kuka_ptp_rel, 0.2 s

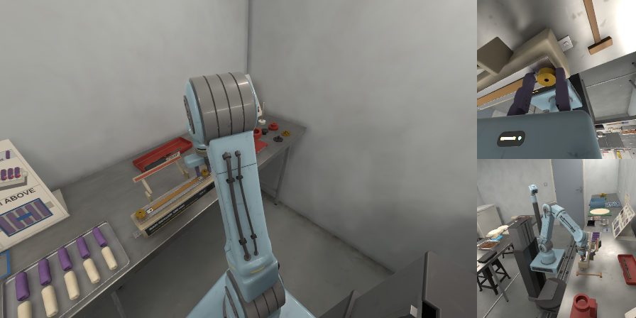R joints 19 15 -8 113 -13 60 152, 443 -178 81, 1 0 -100, -28 -96 0, 35. Torso joints 401. Base. Camera -2 122 550, 53 -58 -62, -74 -68 0

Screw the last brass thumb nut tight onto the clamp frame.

PTP_REL {A1 2.55, A2 0.58, A3 3.13, A4 -1.00, A5 -1.03, A6 0.44, A7 -18.41}
